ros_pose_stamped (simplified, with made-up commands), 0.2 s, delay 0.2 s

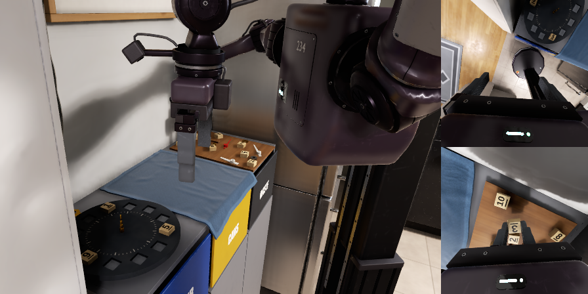R 276 -655 49, 0 0 -100, -9 -100 0, 27. L 329 158 342, 0 0 -100, -28 -96 0, 110. Base. Camera 365 605 553, -14 -90 -40, -99 14 5
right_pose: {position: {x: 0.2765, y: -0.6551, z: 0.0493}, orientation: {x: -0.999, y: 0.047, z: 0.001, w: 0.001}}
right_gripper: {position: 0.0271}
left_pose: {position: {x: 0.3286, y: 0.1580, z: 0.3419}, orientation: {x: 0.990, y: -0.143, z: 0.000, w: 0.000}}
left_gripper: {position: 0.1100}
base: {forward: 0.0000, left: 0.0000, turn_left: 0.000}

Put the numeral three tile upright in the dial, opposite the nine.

right_pose: {position: {x: 0.3002, y: -0.5935, z: 0.0913}, orientation: {x: -0.993, y: -0.122, z: 0.000, w: 0.000}}
right_gripper: {position: 0.0170}
left_pose: {position: {x: 0.3283, y: 0.1585, z: 0.3419}, orientation: {x: 0.990, y: -0.143, z: 0.001, w: 0.000}}
base: {forward: 0.0000, left: 0.0001, turn_left: 0.000}
